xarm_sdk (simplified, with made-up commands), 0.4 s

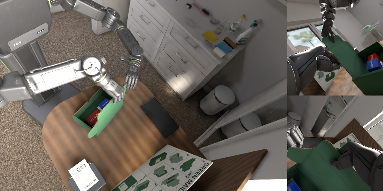R 615 27 239, 14 3 -99, 97 22 14, 0, tips 14 33 104, 18 43 106, 5 41 105, -10 39 102, -23 40 92. L 590 143 154, 28 -64 -72, -28 66 -70, 0, tips 12 -36 105, 17 -45 106, 3 -41 106, -11 -42 102, -23 -44 92. Base. Camera 787 -272 888, -11 51 -86, 81 55 22
right.set_servo_cartesian([614.7, 27.5, 239.4, 171.9, 0.2, 102.6])
right.set_gripper_position(0)
right.move_thumb(13.9, 33.2, 103.9)
right.move_index(18.3, 43.3, 105.8)
right.move_middle(4.8, 41.2, 104.9)
right.move_ring(-9.8, 39.2, 102.4)
right.move_little(-23.1, 40.3, 92.0)
left.set_servo_cartesian([589.8, 142.9, 154.1, -135.8, 0.4, -156.3])
left.set_gripper_position(0)
left.move_thumb(12.2, -36.2, 104.9)
left.move_index(17.4, -44.6, 105.7)
left.move_middle(2.9, -41.5, 105.5)
left.move_ring(-10.8, -41.9, 102.5)
left.move_little(-23.1, -44.2, 92.1)
base.move(0.0, 0.0, 0.0)

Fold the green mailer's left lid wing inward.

right.set_servo_cartesian([615.8, 27.2, 234.6, 172.0, 0.3, 102.4])
right.move_thumb(16.7, 65.2, 85.8)
right.move_index(15.2, 23.0, 95.7)
right.move_middle(4.6, 31.5, 99.6)
right.move_ring(-9.1, 34.7, 100.1)
right.move_little(-23.1, 40.2, 92.0)
left.set_servo_cartesian([568.3, 102.8, 154.5, -131.8, 0.2, -141.2])
left.move_thumb(12.4, -39.8, 103.8)
left.move_index(17.6, -41.1, 104.1)
left.move_middle(3.2, -40.8, 104.9)
left.move_ring(-10.8, -42.3, 102.1)
left.move_little(-23.1, -44.5, 92.1)
base.move(0.1, 0.0, 0.0)
